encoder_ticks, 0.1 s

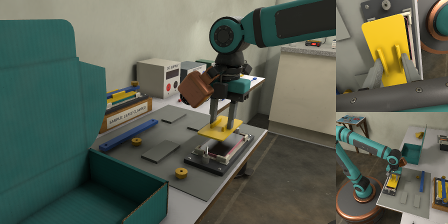R joints 23 -23 128 0 75 -92, 388 -138 881, 0 0 -100, -94 35 0, 37. Camera 386 539 1160, 20 -91 -36, -97 -23 3
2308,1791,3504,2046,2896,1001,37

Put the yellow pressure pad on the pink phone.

2300,1783,3533,2049,2878,1009,31
